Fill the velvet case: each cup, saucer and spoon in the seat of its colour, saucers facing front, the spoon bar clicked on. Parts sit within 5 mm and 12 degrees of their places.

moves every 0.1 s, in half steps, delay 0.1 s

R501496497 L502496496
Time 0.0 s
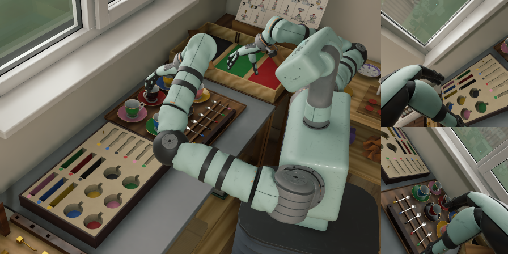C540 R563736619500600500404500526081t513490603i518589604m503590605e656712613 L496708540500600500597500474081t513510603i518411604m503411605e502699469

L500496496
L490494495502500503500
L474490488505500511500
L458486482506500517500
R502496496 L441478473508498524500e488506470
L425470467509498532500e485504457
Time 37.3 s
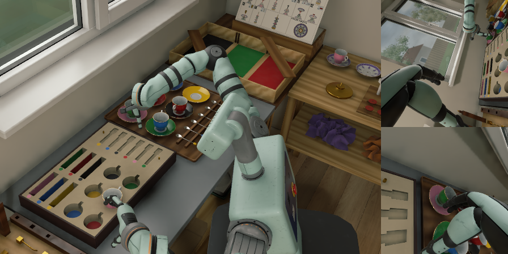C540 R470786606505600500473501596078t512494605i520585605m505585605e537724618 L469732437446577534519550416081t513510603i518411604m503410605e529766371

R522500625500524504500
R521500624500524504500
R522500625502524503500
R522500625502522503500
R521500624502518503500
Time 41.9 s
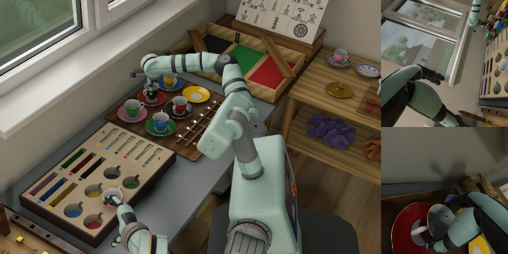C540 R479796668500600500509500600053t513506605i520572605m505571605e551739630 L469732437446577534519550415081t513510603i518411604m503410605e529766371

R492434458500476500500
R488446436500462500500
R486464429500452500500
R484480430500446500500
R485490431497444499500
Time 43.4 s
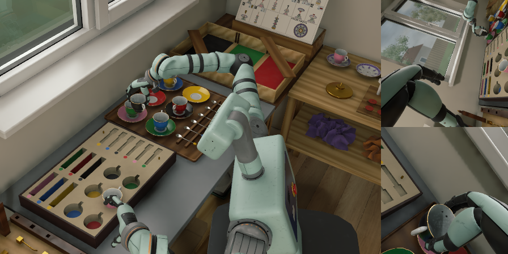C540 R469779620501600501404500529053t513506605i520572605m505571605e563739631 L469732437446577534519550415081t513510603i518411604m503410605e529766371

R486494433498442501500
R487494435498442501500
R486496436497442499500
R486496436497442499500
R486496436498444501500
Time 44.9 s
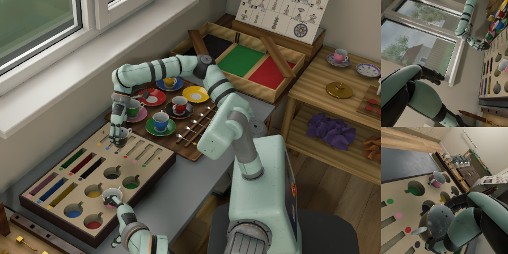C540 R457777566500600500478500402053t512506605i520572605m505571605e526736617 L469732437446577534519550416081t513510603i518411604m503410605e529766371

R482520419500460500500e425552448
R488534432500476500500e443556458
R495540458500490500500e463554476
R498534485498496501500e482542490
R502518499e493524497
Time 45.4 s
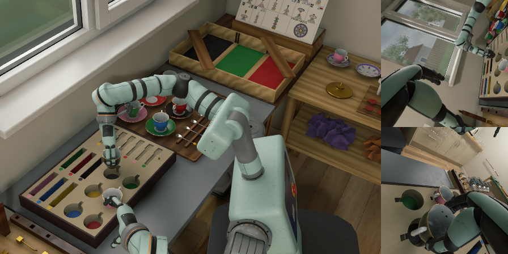C540 R452784547501600500510500400053t512506605i520572605m505571605e510749606 L469733436446577534519550416081t513510603i518411604m503410605e529766371

hold
hold
hold
R501498502
hold
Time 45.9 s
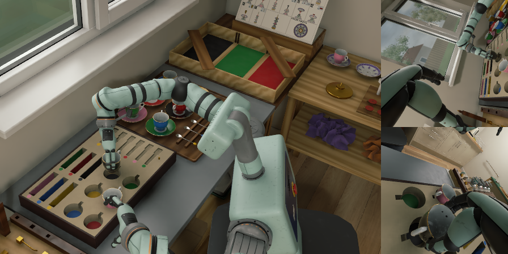C540 R452787547500600499510499401053t512506605i520572605m505571605e509752607 L469732437446577534519550416081t513510603i518411604m503410605e529766371

hold
R502496503
hold
hold
hold
R503510498500502500500
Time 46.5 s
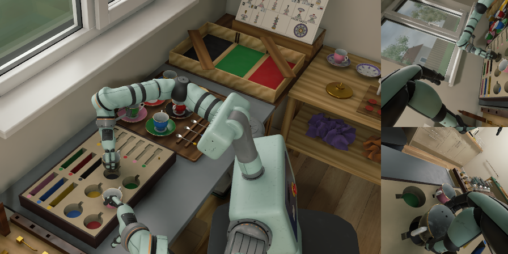C540 R452787547500600499510499401053t512506605i520572605m505571605e509752607 L469732437446577534519550416081t513510603i518411604m503410605e529766371

R502522496500504500500
R502526499
R503526501
R503524501
R503522501
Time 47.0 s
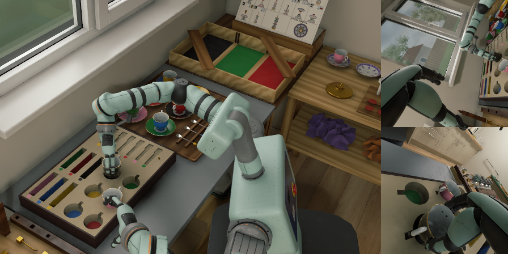C540 R452793546500600499509499400053t512506605i520572605m505571605e509755607 L469732437446577534519550416081t513510603i518411604m503410605e529766371

R503518501
R503512501
R503504501
hold
hold
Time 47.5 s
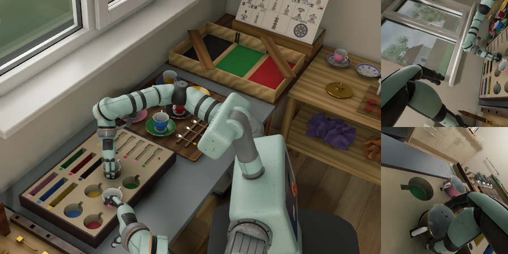C540 R452797546500600499508499400053t512506605i520572605m505571605e509757607 L469732437446577534519550416081t513510603i518411604m503410605e529766371

R501498502
hold
hold
hold
R503496501
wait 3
Rt502516499i498491499m501492499
R501498502t501507500i499496500m500496500
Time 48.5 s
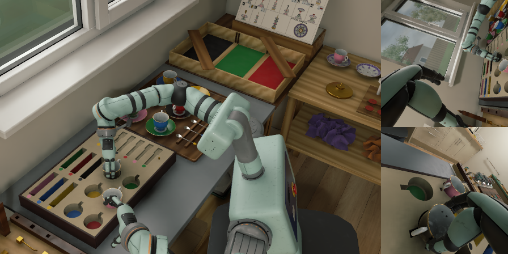C540 R452797546500600499509499400053t512506605i520572605m505571605e509757607 L469732437446577534519550416081t513510603i518411604m503410605e529766371

Rt499500500i501500500m499500500
Rt499499500i500501500m500501500
Rt499498500i500502500m500502500
Rt500498500i500502500m500502500
Rt500497500i500503500m500503500
Rt500493500i500508500m500509500
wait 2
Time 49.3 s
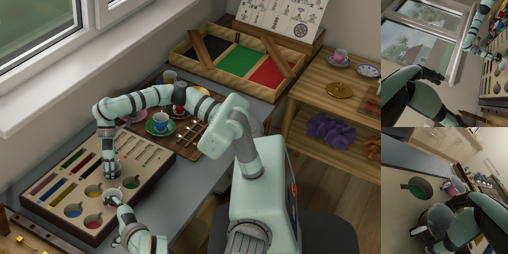C540 R452797546500600499509499400063t512501605i521577605m505576605e509757607 L469732437446577534519550416081t513510603i518411604m503410605e529766371

Ri500501500m500502500
R503486501t500497500i500503500m500503500
R506470501
R508458509
R513454520500502500500
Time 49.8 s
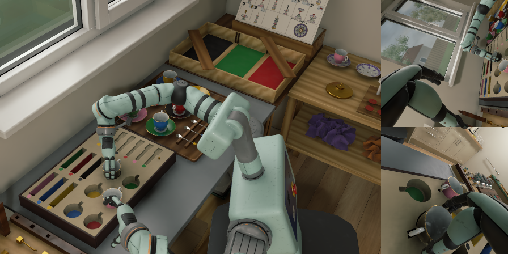C540 R452794546500600499509499400077t512494605i521585605m505584605e509756607 L469732437446577534519550416081t513510603i518411604m503410605e529766371

R526460545500508500500
R541474573500516500500
R552488595500528500500
R557496606500542500500e601486571
R559498609499548498500e612476562
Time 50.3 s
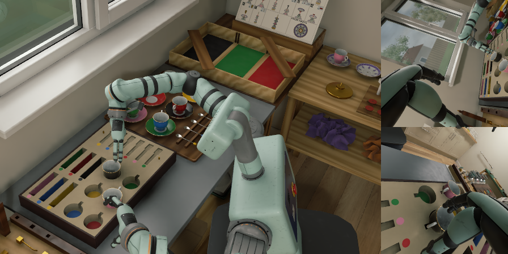C540 R460786562499600500496500400078t512494605i521585605m505585605e522752619 L469732437446577534519550416081t513510603i518411604m503410605e529766371

R561500608501550497500
R560500606501548497500
R558500608499548498500
R558500608502548499500
R558500608502548499500
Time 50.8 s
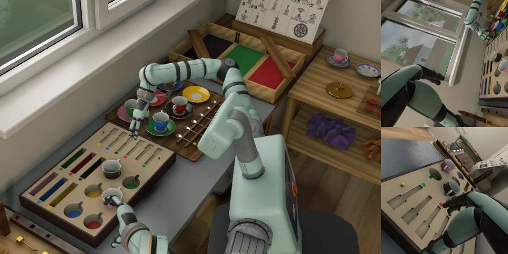C540 R475787591500600499451499413078t512494605i521585605m505585605e555745632 L469732437446577534519550416081t513510603i518411604m503410605e529766371

R557500601502542499500
R551502593502534499500
R540504574500522500500
R529508550
R517506527501502497500
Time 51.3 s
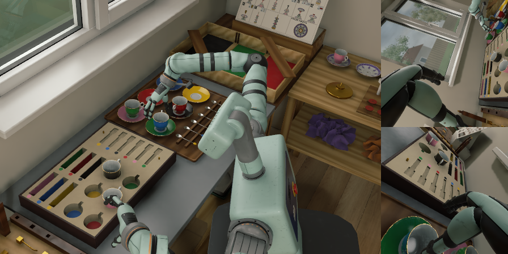C540 R489788618499600500424499435078t512494605i521585605m505585605e577737630 L469732437446577534519550416081t513510603i518411604m503410605e529766371

R506500510
hold
hold
hold
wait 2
R502496496
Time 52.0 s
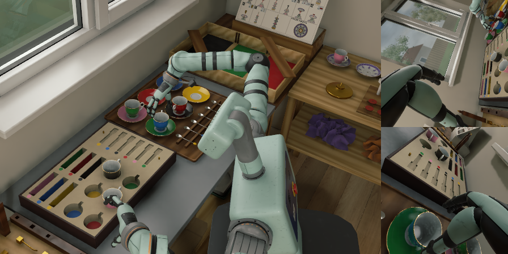C540 R491789622501600500423500436078t512494605i521585605m505585605e579737630 L469732437446577534519550415081t513510603i518411604m503410605e529765371

hold
hold
R502500499
R502512499
R502524499
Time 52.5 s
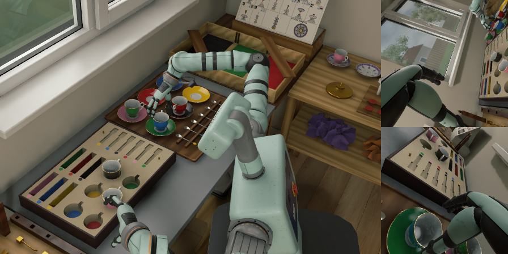C540 R491790621501600500423500436078t512494605i521585605m505585605e579737630 L469732437446577534519550415081t513510603i518411604m503410605e529765371

R502532499
R503536501
R503532501
R503526498
R503514498
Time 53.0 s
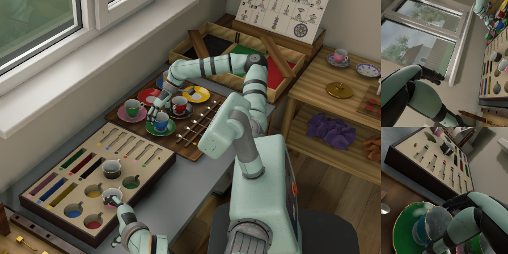C540 R491799621501600500423500436078t512494605i521585605m505585605e577738631 L469732437446577534519550415081t513510603i518411604m503410605e529765371

hold
hold
Rt501502500i499497500m500497500
Rt501508500i499492500m500492500
Rt500511500i500489500m500488500
Rt500510500i500489500m500489500
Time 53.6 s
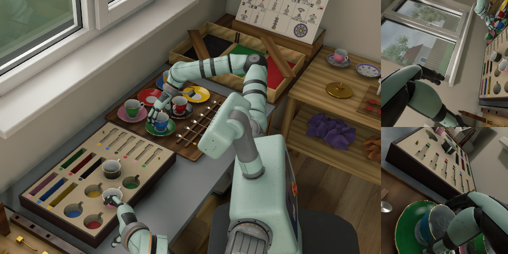C540 R491801621501600500423500436068t513499605i520579606m505580605e577738631 L469732437446577534519550415081t513510603i518411604m503410605e529765371

Rt500503500i500496500m500495500
Rt500503500i500496500m500497500
Ri500499500
Rt500509500i500497500m500496499
Rt501515499i499494500m500493499
hold
Rt500515499i499492500m500491499
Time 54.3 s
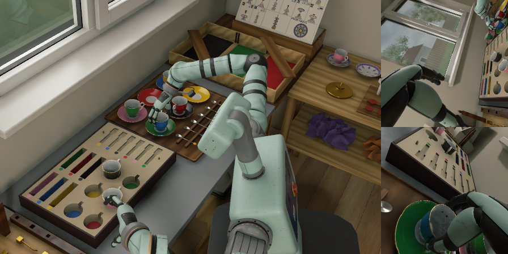C540 R491801621501600500423500436053t513507605i520572606m505572605e577738631 L469732437446577534519550415081t513510603i518411604m503410605e529765371

hold
hold
R502478499
R502458499
R497440492
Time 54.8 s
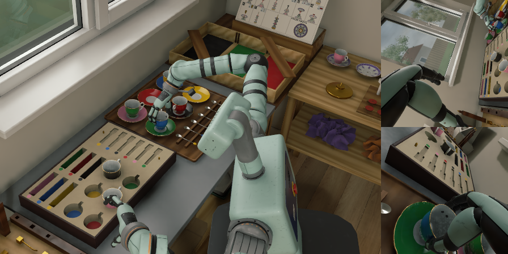C540 R491798621501600500423501436053t513507605i520572606m505572605e577738630 L469732437446577534519550415081t513510603i518411604m503410605e529765371

R490426480500502500500
R478430457500504500500
R466442434500506500500
R455460413500510500500
R447476401498512501500
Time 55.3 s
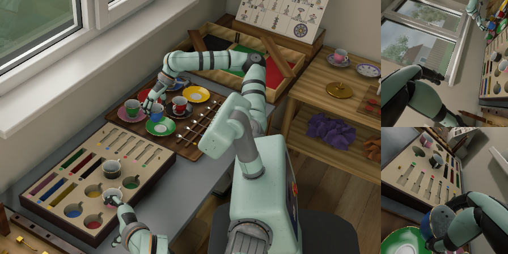C540 R485781609501600501421501439053t513507605i520572606m505572605e575737631 L469732437446577534519550415081t513510603i518411604m503410605e529765371

R444484396499514503500
R445486393499514503500e409526503
R445486393498514501500e399520493
R445486393498514501500e388516480
R444486391501514502500e388514471
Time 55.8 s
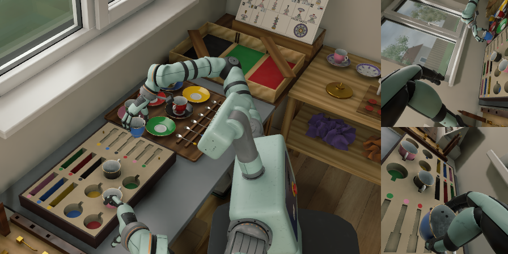C540 R469778581501600500413501450053t513507605i520572606m505572605e553743631 L469732437446577534519550415081t513510603i518411604m503410605e529765371

R445488390501514502500e386506458
R446488392498514501500
R445486393498514501500
R446488395499516503500
R445488393501516502500
